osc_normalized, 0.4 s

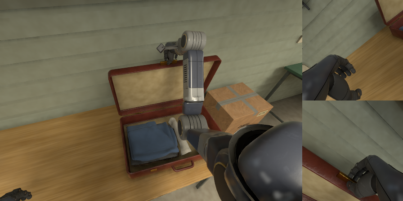R 630 -406 1299, 27 -6 -96, 94 -21 28, 4, tips 16 39 123, 21 57 125, 4 58 125, -13 59 122, -27 55 109. L 362 304 1082, 25 -5 -97, -94 20 -26, 42, tips 15 -18 124, 21 -75 125, 4 -76 125, -12 -76 121, -27 -78 109. Base. Head -27 46. Camera 106 -38 1669, 62 -32 -72, -46 -89 0

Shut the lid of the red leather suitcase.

[-0.295, 0.067, -0.050, -0.034, -0.124, -0.001, 1.00, 0.000, 0.000, 0.000, 0.000, 0.000, 0.000, 0.000, 0.000, 0.000, 0.000, 0.000, 0.000, 0.000, 0.000, 0.000, 0.000, 0.000, 0.000, 0.000, 0.000, 0.000, 0.12, 0.000, 0.000, 0.000, 0.000, 0.000, 0.000, 0.000, 0.000, 0.000, 0.000, 0.000, 0.000, 0.000, 0.000, 0.000, 0.000, 0.000, 0.000, 0.000, 0.000]
